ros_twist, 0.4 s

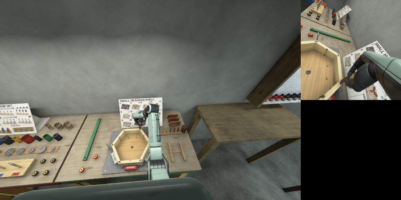R -22 594 171, 2 -2 -100, -81 59 -3, 2, tips 20 40 149, 23 68 150, 8 54 76, -13 51 67. Base. Head 86 42. Camera 36 84 902, 5 74 -67, 100 -7 0

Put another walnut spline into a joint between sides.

twist: {linear: {x: 0.000, y: 0.001, z: -0.013}, angular: {x: 0.00, y: 0.00, z: 0.00}}
gripper: {position: 0.000}
thumb: {thumb_x: 0.000, thumb_y: 0.000, thumb_z: 0.000}
index: {index_x: 0.000, index_y: 0.000, index_z: 0.000}
middle: {middle_x: 0.000, middle_y: 0.000, middle_z: 0.000}
ring: {ring_x: 0.000, ring_y: 0.000, ring_z: 0.000}
cmd_vel: {linear: {x: 0.000, y: 0.000}, angular: {z: 0.000}}
head: {pan: 0.00, tilt: 0.00}
